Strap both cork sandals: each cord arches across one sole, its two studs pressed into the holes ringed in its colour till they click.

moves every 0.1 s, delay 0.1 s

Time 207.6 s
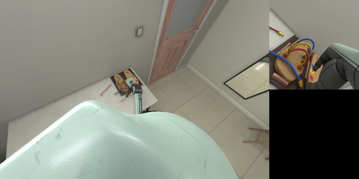C560 R488706382505594533452473583019t519530649i520584650m508553589r487548580e507666254 E543560

Rt500499500i500499500r499500500
Rt500502500i500497500r500500501
Rr500500501
Rr500500499
Rt500499500r500500499
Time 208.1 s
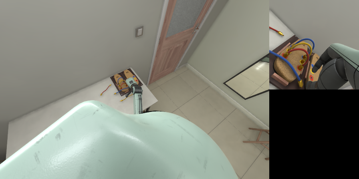C560 R488706382505594533452473583014t520532648i520579650m508553589r486548580e507666254 E543560

Rt500499500
Rt501504499i501495499m500500499r500500499
Rt501509498i502491498m500500496r500500496
Rt500499500i500501500m500500501r500500501
R499500500501501498500t499497501i499503501r500500502
R498500500502504494500t500501500i500499500m500500501r500500501
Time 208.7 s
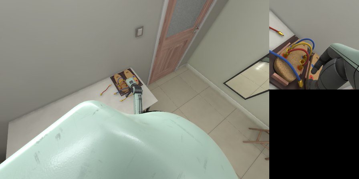C560 R488706382505594533452473583007t520537647i522574649m508553587r486548577e507666254 E543560

R498501500502506491500t500498501i500502501m500500501r500500501
R497501500503508489500t500499501
R496501501503508487500i499503501
R496501501503508487500i499501500
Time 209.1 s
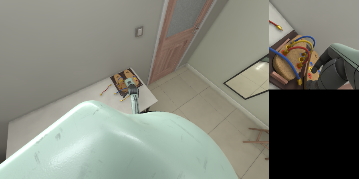C560 R488706382519592535456476587013t520533649i521578650m508552590r486548580e506666253 E543560

R497501501503508487500
R497501501503508487500
R497501501503508488500
R498501501503507489500
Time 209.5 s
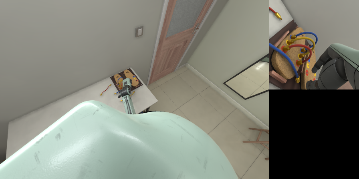C560 R487706383541584536463480591014t520533649i520579650m508553590r486548580e504666254 E543560

R499501501502504492500
R500500500501502496500
hold
R500500499
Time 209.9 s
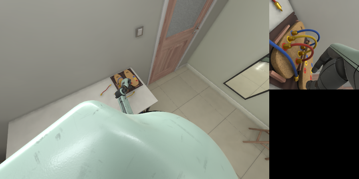C560 R487706383553577535467481593014t520533649i520579650m508553590r486548580e503665256 E543560

hold
R499506500500500501500
R497517499502500502500
R497524498503500502500
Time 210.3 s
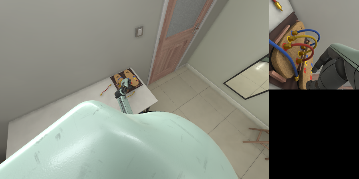C560 R487707383553578535468481593014t520533649i520579650m508553590r486548580e503665256 E543560

R497524499502499502500
R499519501
R501513503501500500500
R501508503
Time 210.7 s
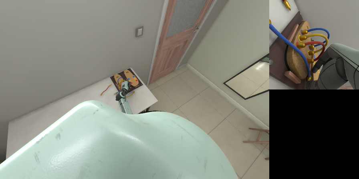C560 R485717383551578537468477592014t520533649i520579650m508553590r486548580e503665256 E543560

hold
hold
Rt500505500i501496500
Rt500506500i501494500
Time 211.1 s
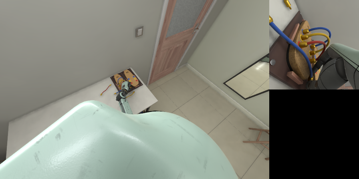C560 R485718384550577539468475591014t520533649i520579650m508553590r486548580e503665257 E543560

Rt500506500i501494500
Rt500506500i501493500
Rt500506500i501493500
Rt500506500i501493500
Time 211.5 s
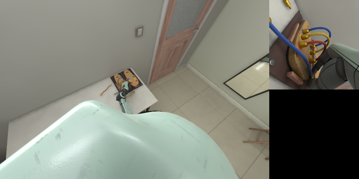C560 R485718384550578539468475591004t520540649i521574651m508553590r486548580e503665257 E543560

Rt500505498i501493498m500500499r500500499
Rt501514495i503485495m500500497r500500497
Rt502522493i504478492m500499496r500500496
Rt502523493i504477492m500500496r500500496
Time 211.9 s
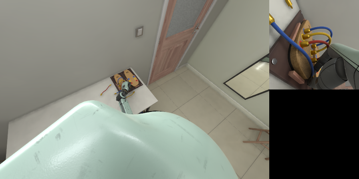C560 R486719384551577538468476592001t519542649i521570651m508553589r486548579e503665256 E543560

R499499500m500500496r500500497
R498496500m500500496r500500497
R498493499i503477491m500500496r500501497
R497490498
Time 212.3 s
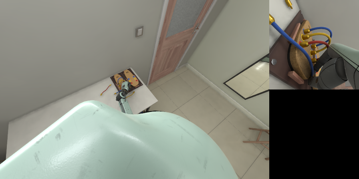C560 R485718384551577538468476592000t518543649i522570651m508552583r486548574e503665256 E543560

R497490498m500500496r500501497
hold
Rm500500497r500501497
Rm500501497r500501497
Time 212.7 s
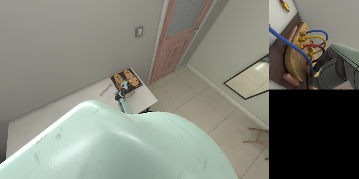C560 R484715383551577538468476592000t518543649i521570651m508552579r486550571e503665256 E543560

hold
R497493498499500500500
R492479495497500499500
R489465491496500498500
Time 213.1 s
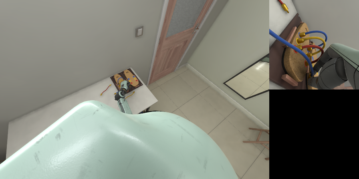C560 R483712382551578537468478592000t518543649i521570651m508554576r486551568e503665256 E543560

R488455490495500499500
R490450490494500500500
R492447491494500501500
R501452496494501504500
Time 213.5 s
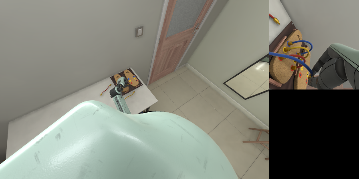C560 R479692378551580531467485593000t518543649i521570651m508554576r486551568e501665257 E543560

R517465504495501507500
R533479513497502509500
R545490519500503509500
R549496523502506508500
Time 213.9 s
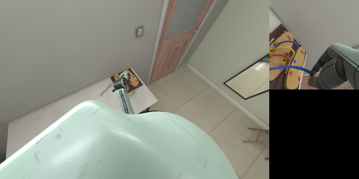C560 R488679381543587526470486595000t518543649i521570651m508554576r486551568e501664262 E543560

R546498525503510508500
R537499527502516507500
R526500528501522505500
R515500527500525503500
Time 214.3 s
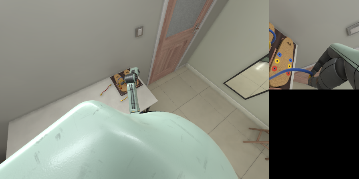C560 R506679392537591521491481598000t518543649i521570651m508554576r486551568e504663269 E543560

R506499523499526501500
R500499519497527500500
R496499514493526500500
R494499511490525501500
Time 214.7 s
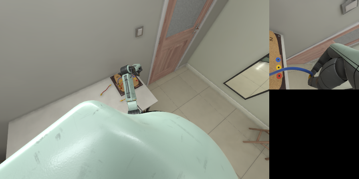C560 R509680400539592501530486594000t518543649i521570651m508554576r486551568e499657286 E543560

R495499510489524502500
R496499509488523504500
R497499508488522507500
R499499507489521510500
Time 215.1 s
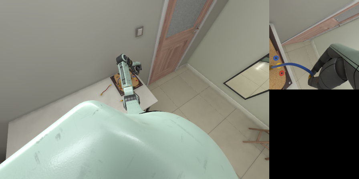C560 R507680403529592472563504578000t518543649i521570651m508554576r486551568e493643308 E543560

R500499506491521512500
R501499505492522513500
R501500504494522515500
R500500504497521516500
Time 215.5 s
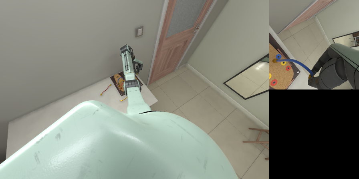C560 R505679405499589454582527551000t518543649i521570651m508554576r486551568e495625325 E543560

R500500503499520517500
R501500502502520518500
R501501501504520518500
R500503500506520517500
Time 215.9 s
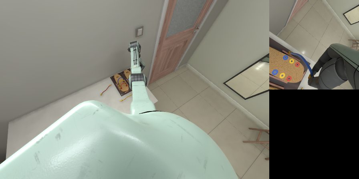C560 R504680406463584460584549525000t518543649i521570651m508554576r486551568e503617332 E543560

R499503500509519516500
R498503498511519516500
R498502497514519514500
R498503497516518512500
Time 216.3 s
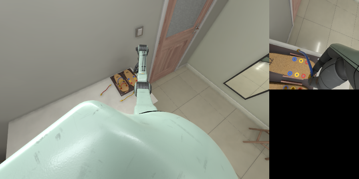C560 R502680407435575488574566509000t518543649i521570651m508554576r486551568e511628324 E543560

R496504498517518510500
R494507499518518508500
R491512501519516505500
R486519502515513501500
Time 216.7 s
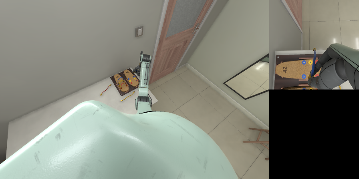C560 R499682408427564526568573509000t518543649i521570651m508554576r486551568e513645306 E543560

R478531504507507494500
R472539506500502487500
R471539506496500482500
R474533505495500478500
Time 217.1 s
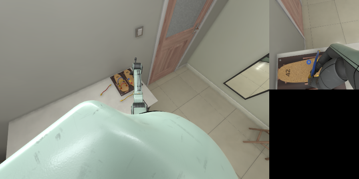C560 R490696411438569537576564508000t518543649i521570651m508554576r486551568e506651298 E543560

R480523503494500475500
R486514502494500474500
R489509501494500475500
R491506501495500477500
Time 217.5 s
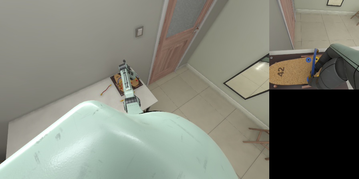C560 R483707412467590530594533504000t518543649i521570651m508554576r486551568e494645305 E543560

R494504502496500481500
R496502501497500486500
R498500500498500492500
hold
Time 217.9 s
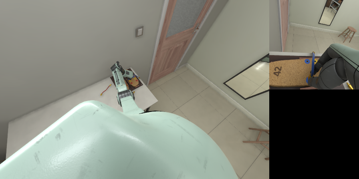C560 R482709412491596525600508503000t518543649i521570651m508554576r486551568e484637312 E543560

hold
hold
hold
hold
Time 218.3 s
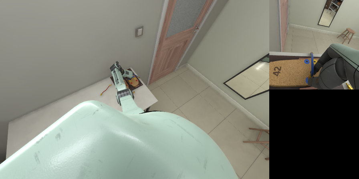C560 R481709412492597524600507503000t518543649i521570651m508554576r486551568e483635313 E543560

hold
hold
hold
hold
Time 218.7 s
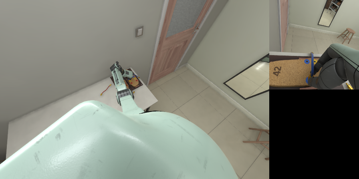C560 R482709412492597524600507503000t518543649i521570651m508554576r486551568e483635313 E543560

R500499500
Re500508499
Re501515498
Re501519497
Re501519498
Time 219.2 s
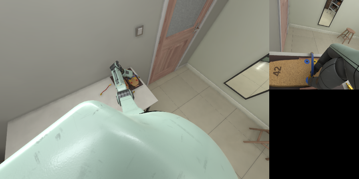C560 R482706412492597524600507503000t518543649i521570651m508554576r486551568e484636313 E543560

Re501520498
Re500520499
Re500519499
Re500517500
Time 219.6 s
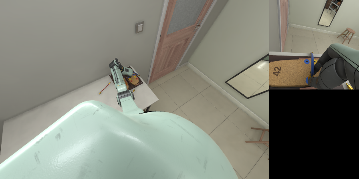C560 R482698412492597525600507503000t518543649i521570651m508554576r486551568e484637312 E543560

R500500500e500514500
Re500510501
R500500500
hold
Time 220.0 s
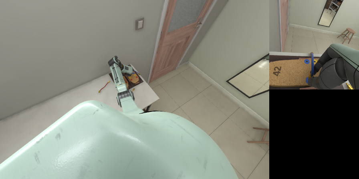C560 R482692412492597524600507503000t518543649i521570651m508554576r486551568e484637312 E543560

hold
hold
R500501500
R500503500499500497500t504528489i505471488r500501500
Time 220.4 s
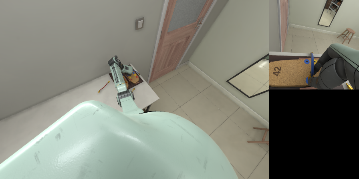C560 R482692412492597524600507503000t518543649i521570651m508554576r486551568e484637312 E543560

R499504500498500494500t505529488i506470487m500501500
R498504500498500495500t505530488
R499505500
R500505500
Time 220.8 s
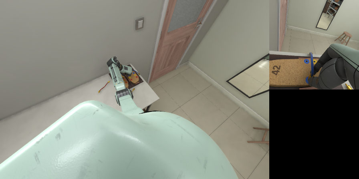C560 R482694412498598522600501503000t517544649i521570651m508554576r486552568e482635313 E543560

R501505499
R500505500
R500505500
R500504499
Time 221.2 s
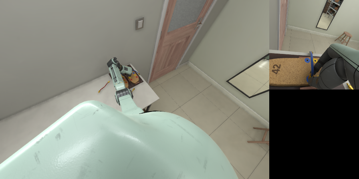C560 R481695413498597522600501503000t517544649i521570651m508554576r486552568e482634314 E543560

hold
hold
hold
hold
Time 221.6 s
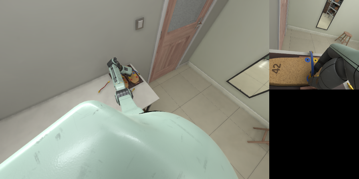C560 R481696412498597522600501503000t517544649i521570651m508554576r486552568e482634314 E543560

hold
hold
R500506499
R500510499t507530488i506468486
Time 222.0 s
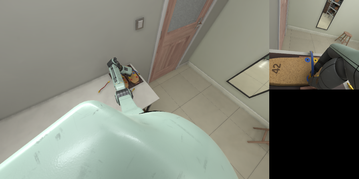C560 R481696412498597522600501503000t517544649i521570651m508554576r486552568e482634314 E543560

R500512499
R500513500
R500510500
hold
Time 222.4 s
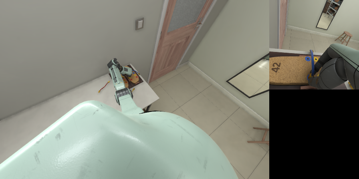C560 R481698413498597523600501503000t517544649i522570651m508554576r486552568e481634315 E543560

hold
R500505500t503516495i502483494
R500501500t501500500i500499500
R500501500t500499500i500501500
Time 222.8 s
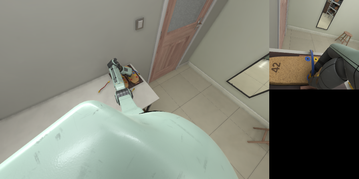C560 R481698412498597523600501503000t517544649i521570651m508554576r486552568e482634314 E543560

R500500498t501501500i501499500
R500493489500499500500t500501500i500499500
R501485480499497499500t500501500i500499500
R512486488497490497500t500496500i500504499
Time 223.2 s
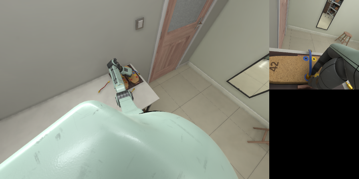C560 R481696409498598522600501504001t517543649i522571652m508554576r486552568e482637311 E543560

R525491503495483494500t501493500i499506499m500498504r500498505
R531497514494479493500t502491500i499508499m500499504r500499506
R530500518493477493500t502492499i499507499m500500506r500499506
R526500516492476493500m500500504r500499506
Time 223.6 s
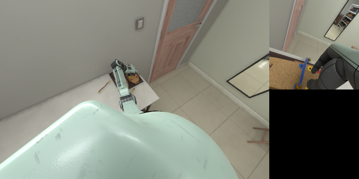C560 R492693410502599514595494531011t518535649i521578650m508553580r486550573e487642307 E543560

R521499513492475493500m500497506r500499505
R518499511492476492500t500499500m500498505r500499504
R517500511492476492500m499500506
R516500512491476493500m499501502
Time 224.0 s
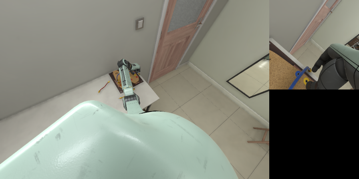C560 R502692416510599502576491564016t519532648i521581650m508551587r486549579e493643308 E543560

R515501511491476493500m500501502r500500501
R514500509491476492500
R513500508490477492500
R512500508490477493500
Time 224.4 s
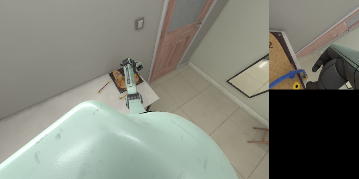C560 R509692420523597493546495589016t519531648i521582650m508552589r486549580e498642309 E543560

R511500508490478493500
R509501506492482494500
R507500504494486495500
R504500502497492497500
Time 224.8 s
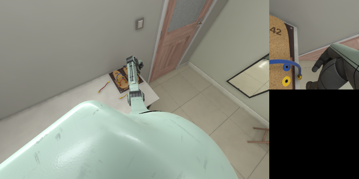C560 R514693423535593488518505598016t519531648i521582650m508552589r486549580e501639313 E543560

R501499501499497499500
hold
hold
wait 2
R495510499500500501500
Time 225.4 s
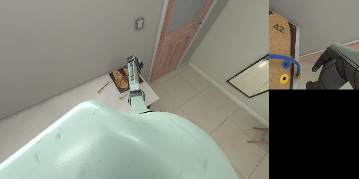C560 R515692423538592489513507599016t519531648i521582650m508552589r486549580e501639314 E543560

R490520499
R491522500500499500500
R494518500
R498513499
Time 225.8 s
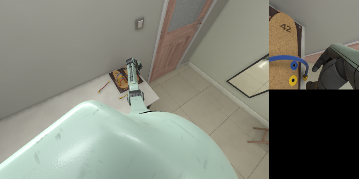C560 R512699423537592488512507599016t519531648i521582650m508552589r486549580e500638314 E543560

R500509499
R500505500
hold
hold
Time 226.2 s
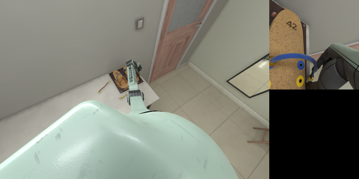C560 R511704423537592489512507599016t519531648i521582650m508552589r486549580e500638314 E543560

Rt500501500
Rt501504500i500496500
hold
Rt500504500i500496500
